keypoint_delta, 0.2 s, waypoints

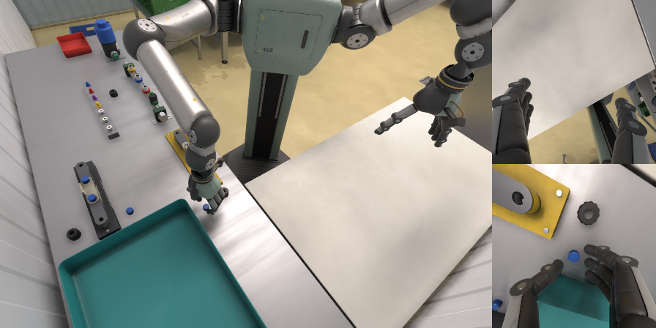R -84 721 389, -1 100 0, 90 1 -43, 32, tips 0 -26 145, 23 24 147, 0 24 147, -23 24 147. L 462 450 466, 0 100 0, -100 0 9, 126, tips 0 76 145, 23 -74 147, 0 -74 147, -23 -74 147. Base. Camera 765, 5 80 60, 100 -6 0

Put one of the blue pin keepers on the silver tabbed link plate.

R498517499504500498496500502t500501500i500499500m500499500r500499500 L500500500 B500500500
